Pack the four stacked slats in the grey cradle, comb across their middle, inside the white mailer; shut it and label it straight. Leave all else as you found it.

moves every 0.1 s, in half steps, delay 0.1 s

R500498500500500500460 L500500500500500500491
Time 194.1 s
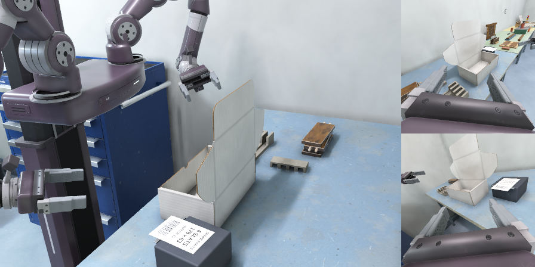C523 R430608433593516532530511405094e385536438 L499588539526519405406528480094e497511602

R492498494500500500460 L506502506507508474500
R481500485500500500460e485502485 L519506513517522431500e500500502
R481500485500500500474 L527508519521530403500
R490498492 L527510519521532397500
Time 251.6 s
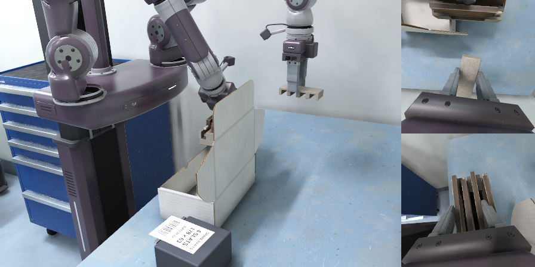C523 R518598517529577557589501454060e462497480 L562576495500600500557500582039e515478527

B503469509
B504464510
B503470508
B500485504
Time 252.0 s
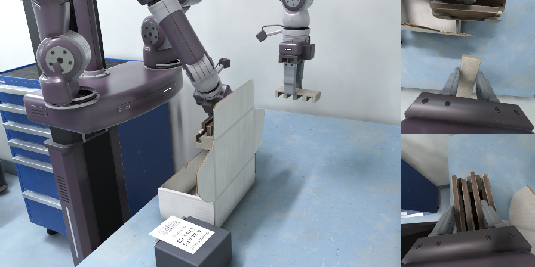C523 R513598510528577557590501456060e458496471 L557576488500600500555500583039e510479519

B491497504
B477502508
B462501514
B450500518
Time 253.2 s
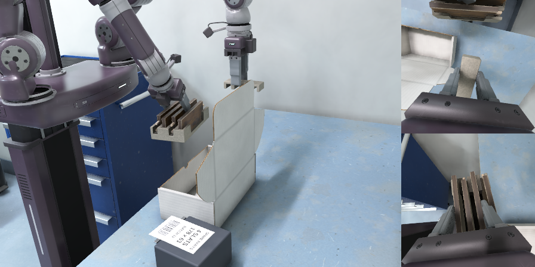C523 R480598531522577559593500464060e430497487 L526576514500600500547500588039e476479540

hold
hold
hold
hold
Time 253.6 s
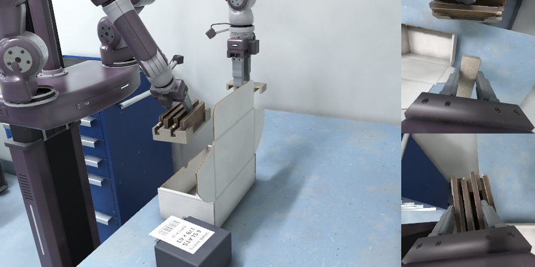C523 R480598531522577560593500464060e430496487 L527576513500600500547500588039e476478539

hold
hold
R496498500
hold
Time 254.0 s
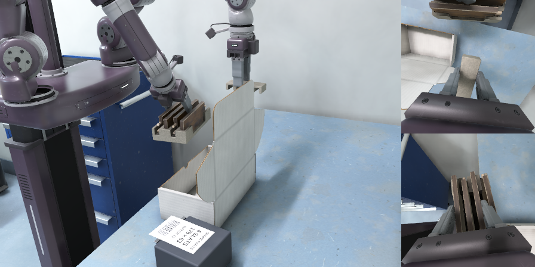C523 R481598530522577560593501464060e430497487 L527576513500600500547500588039e477479539

hold
hold
hold
hold
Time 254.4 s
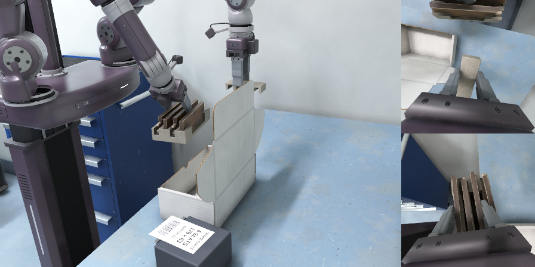C523 R480598531522577560593500464060e430497487 L527576513500600500547500588039e476478539

hold
hold
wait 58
R509496472
R519494443500502500500
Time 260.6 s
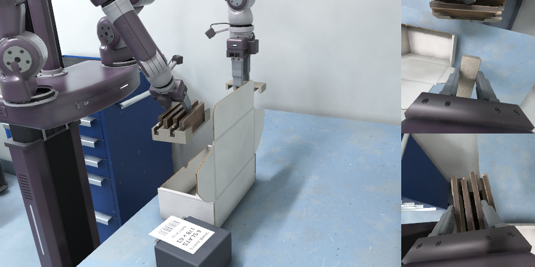C523 R480598531522577560593501464060e430497487 L527576513500600500547500588039e476478539

R528494419500504500500
R533494406500506500500
R535492400500506498500
R533492398500506498500
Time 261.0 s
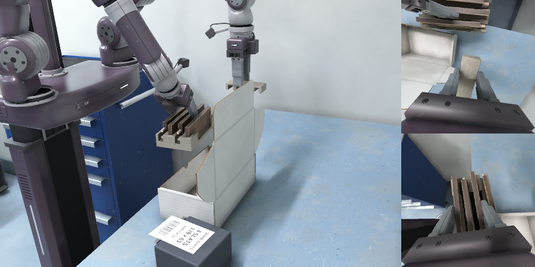C523 R486598515523577560593501463060e433497479 L527576513500600500547500588039e476478539

R529494398498506500500
R531494396498506500500
R531498396500506498500
R531502398500508498500
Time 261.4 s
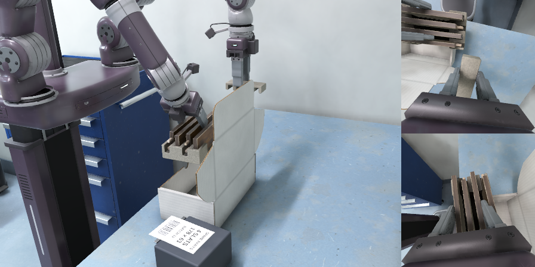C523 R493597494525577558591501459060e437498468 L527576513500600500547500588039e476478540

R531516402498510498500
R530534412498510498500
R519562443
R507584476500504500500
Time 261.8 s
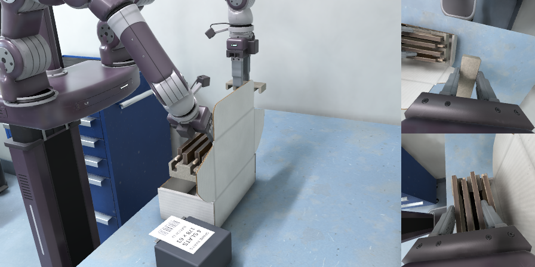C523 R500601473529577557589501454060e442504457 L527576513500600500547500588039e476478540

R498588496
R496578502
R498558502
R496542500
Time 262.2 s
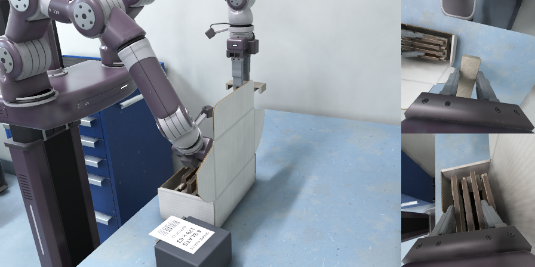C523 R501619470529577557588501453060e447518453 L527576513500600500547500588039e476478540

R496520500
R496504500498500498510
R498498502500500500508
R498498502
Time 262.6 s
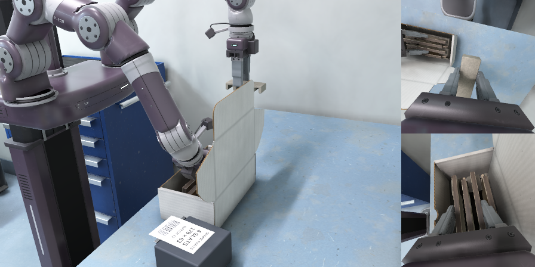C523 R501625470530577556588500453069e448523452 L527576513500600500547500588039e476478540

R498498500500500500500
R498498500 L494502496
L475514477
R498494502 L454530454
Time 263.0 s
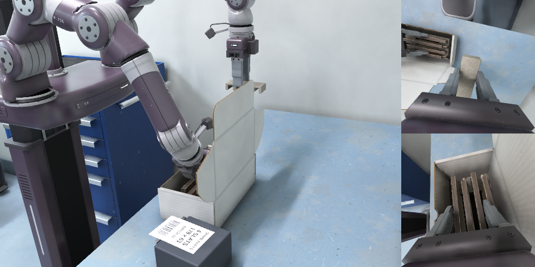C523 R501625470530577556588500452068e449523452 L526576513500600500547500588039e476478539

R498466500 L437546431
R496434496502502498500 L430554415
R485414479510506494500 L430558409
R474414457517510489500 L431560407
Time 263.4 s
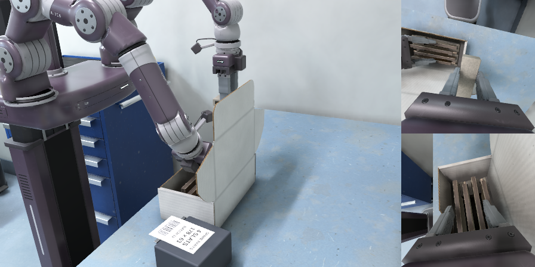C523 R501618469531577556588500452068e447517453 L515585499500600501547499588039e474481530

R461434430521512487500 L439562403
R449460408521512487482 L449566400
R443476399519512489500 L465574408
R441482399517510489500 L480578423
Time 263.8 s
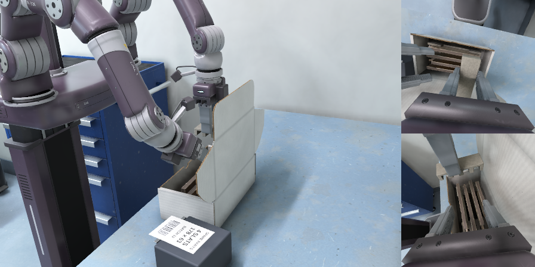C523 R493604456542565563583499445054e436511443 L502599479500600501547499588039e472491515

R441486405514508491500 L492576456
R446488413510506494500 L497566488
R454490428508504496500 L498540502
R463492446506504496500 L500512504
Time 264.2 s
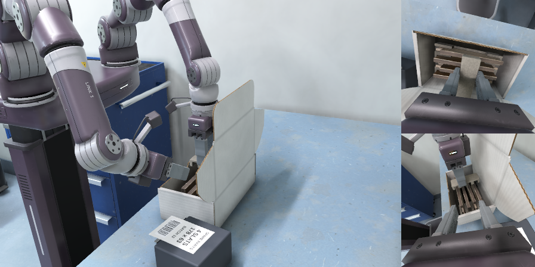C523 R482601434551556566579500439050e427514430 L500615468500600501547500588039e473504505

R478496469
hold
hold
hold
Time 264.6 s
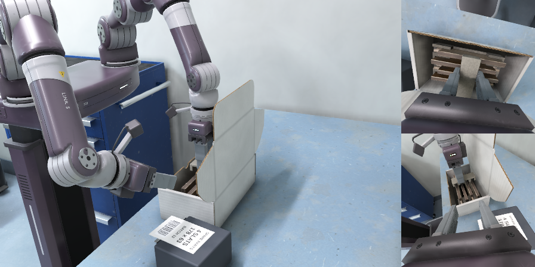C523 R477601427553553567578500438050e423516425 L500617468500600500547500588039e474506505

hold
hold
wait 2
R500498506 L500498504
hold
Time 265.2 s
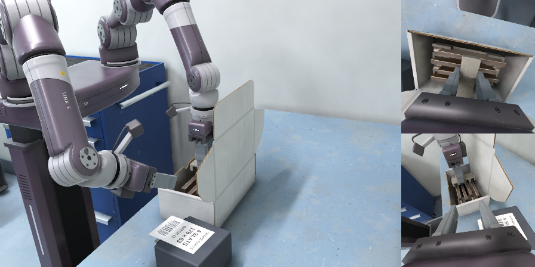C523 R477601427553553566578500438050e423516425 L500617468500600500547500588039e474506505

hold
hold
L496508502502500498500
L494518500
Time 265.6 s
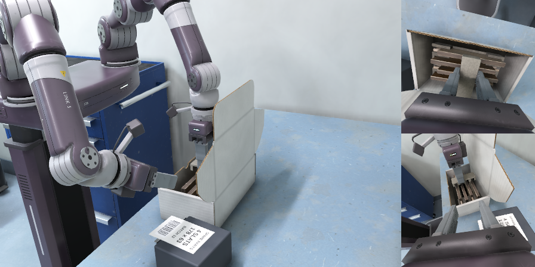C523 R477601427553553566578500438050e423516425 L500617469500600500547500588039e474506505

L494520500
L498518502
L500518504500500500500
L500516504
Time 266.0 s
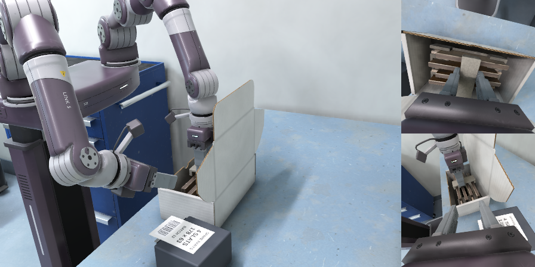C523 R477601427553553566578500438050e423516425 L499621468501600501547499588039e474509503

L500512502
L498508502500500500511
hold
hold
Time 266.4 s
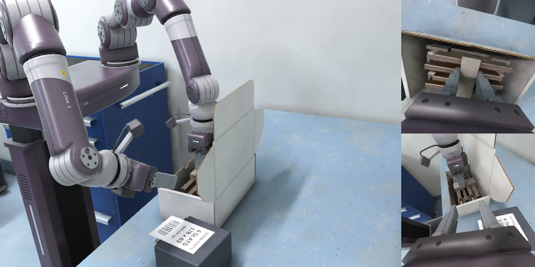C523 R477601427553553566578500438050e423516425 L499624468500600502547498588047e475511502

hold
R502498496500502502500 L500492504
R518498467498520506500 L502462506498502496500
R537500432494540510500 L504428508496506490500
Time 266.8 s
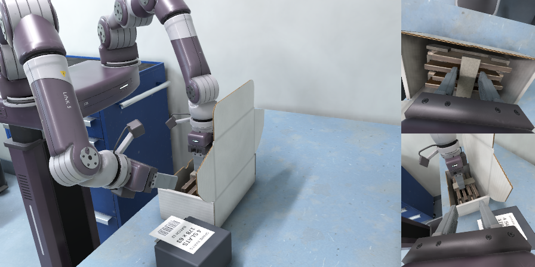C523 R478601426554554565577501436050e423516425 L499623469501600501547498588050e475511502

R551502405491552512500 L511398515489514481500
R565504393491558514500 L519382525480520469490
R579506404491564514500 L527374525472526461500
R586508426489564515500 L529376517466528462500
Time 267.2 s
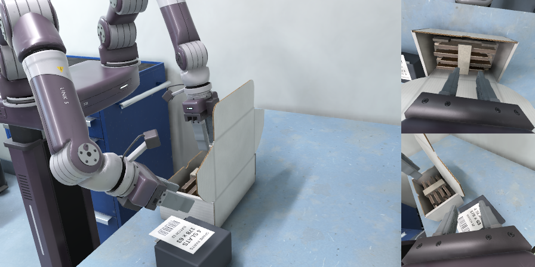C523 R490602405568562539548503412050e424516423 L502601472518598489557499582040e469493511

R570506465491554512500 L524392505464526468500
R550504498492540510500 L516410495465524476500
R537504512492532508500 L509418488467524478500
R521502511494520504500 L509406486461528476500
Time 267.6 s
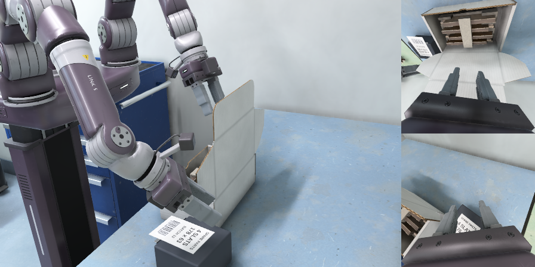C523 R504604399571570512515501401050e430515429 L507579471533585459572505569040e461476527

L511392485453536474500
R500498502500502500500 L528386495453548472500
L550390508459560472500
L573420522473572475500
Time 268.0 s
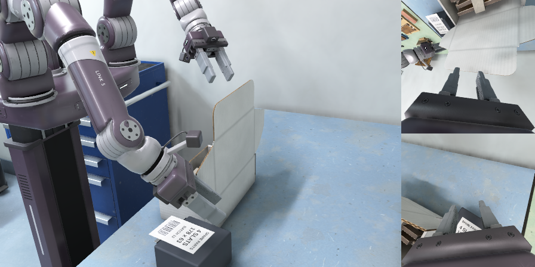C523 R505604400570571506509500400050e432514432 L512557469529560425591507542040e458470540

L586460536489580479500
L580508548507580486500
L563544555522574491500
L540564550532566492500
